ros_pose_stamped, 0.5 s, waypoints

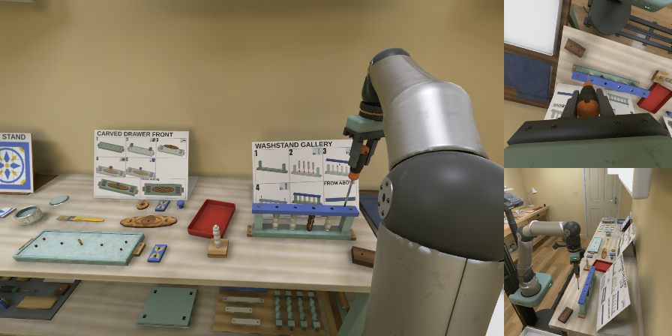R 508 -114 318, -1 1 -100, -35 94 1, 31. Camera 23 153 584, 86 3 -52, 4 -100 0
pose: {position: {x: 0.5078, y: -0.1140, z: 0.3184}, orientation: {x: 0.175, y: -0.984, z: -0.003, w: 0.002}}
gripper: {position: 0.0315}

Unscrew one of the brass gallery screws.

pose: {position: {x: 0.5316, y: -0.1495, z: 0.3194}, orientation: {x: 0.063, y: -0.998, z: 0.000, w: 0.001}}
gripper: {position: 0.0218}
